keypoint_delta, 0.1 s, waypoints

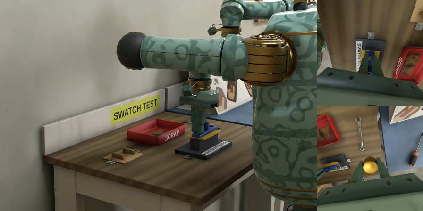R 247 325 1798, -1 100 0, 55 1 83, 37. L 123 447 1514, -1 100 1, -75 -1 66, 12. Base. Camera 1387, 0 24 97, 100 -1 0

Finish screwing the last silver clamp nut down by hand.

R498498500506501504500500496 L500500500525500497475499500 B501500500
